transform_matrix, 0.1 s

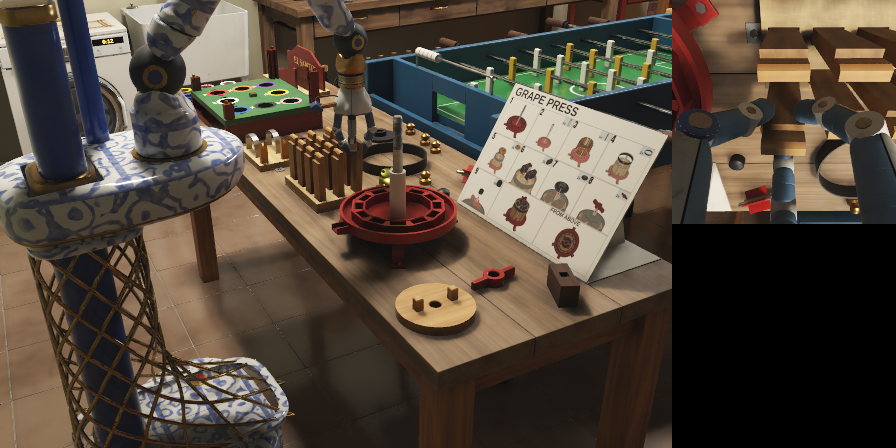R 468 -78 131, 1 0 -100, 54 84 0, 20, tips 0 -17 146, 14 9 146, -18 10 149. Base. Camera -286 -1427 707, 41 80 -45, 88 -48 -4
matrix: -0.839 0.544 0.005 0.468 0.544 0.839 0.002 -0.078 -0.003 0.004 -1.000 0.131; gripper: 0.020; thumb: 0.000 -0.017 0.146; index: 0.014 0.009 0.146; middle: -0.018 0.010 0.149
base: 0.000 0.000 0.000

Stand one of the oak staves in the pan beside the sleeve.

matrix: -0.844 0.537 0.002 0.469 0.537 0.844 0.001 -0.081 -0.001 0.002 -1.000 0.174; gripper: 0.005; thumb: 0.000 -0.016 0.146; index: 0.010 0.009 0.145; middle: -0.013 0.007 0.147
